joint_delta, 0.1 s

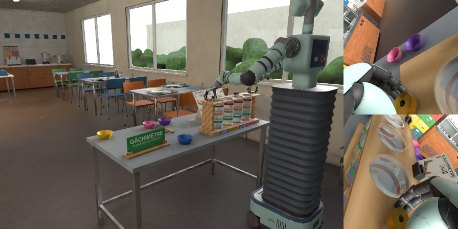R joints 57 55 -81 100 79 -36 11, 441 -137 262, 0 -1 -100, 53 85 -1, 37, tips 12 15 104, 18 64 105, 3 64 105. L joints 12 54 -23 104 47 -81 82, 449 392 264, 0 0 -100, -91 -42 0, 37, tips 12 -15 105, 18 -64 105, 3 -64 105. Torso joints 450. Base. Camera -754 1767 621, 74 -62 -25, -64 -77 -1

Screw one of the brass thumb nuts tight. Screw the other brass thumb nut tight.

R523482496420822455077501t500500500i500500500m500500500 L503484504502490458547501t500500500i500501500m500500500 B500500500
